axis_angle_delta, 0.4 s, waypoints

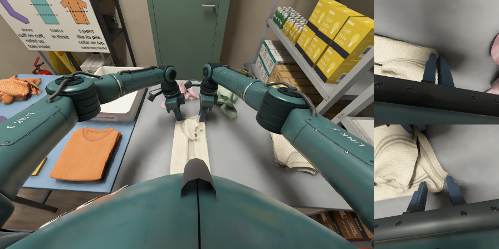R 571 -37 838, -18 14 -97, 98 2 -18, 38. L 559 63 836, -14 -21 -97, 99 -2 -14, 6. Base. Head 3 51. Camera 104 4 1351, 63 3 -78, 5 -100 0

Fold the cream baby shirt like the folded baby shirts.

right position: -0.4 0.0 -0.4; rotation: 0.20 0.98 0.00 0.9; gripper: 2.4
left position: 0.0 0.1 -0.3; rotation: 0.71 -0.70 -0.02 0.1; gripper: 0.7
base: 0.0 0.0 0.0
